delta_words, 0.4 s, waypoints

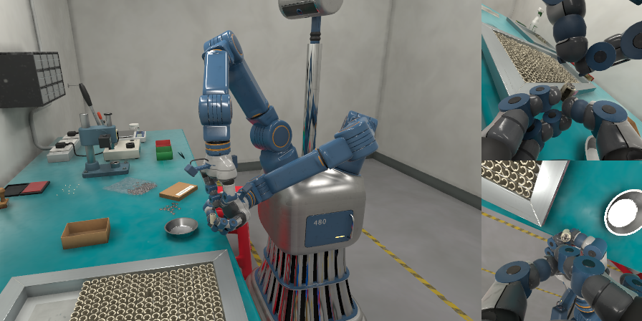R -52 346 735, 3 100 -4, -57 5 82, 34, tips 0 -15 112, 15 1 116, -15 83 108. L -70 409 735, -58 5 -81, -68 -58 45, 0, tips 0 12 109, 15 -10 112, -16 1 106. Camera 486, 0 32 95, 100 1 0

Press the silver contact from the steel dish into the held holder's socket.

R left 10 down 12 near 1t500501499i500501501m500500500 L right 0t502490492i493518482m500503498
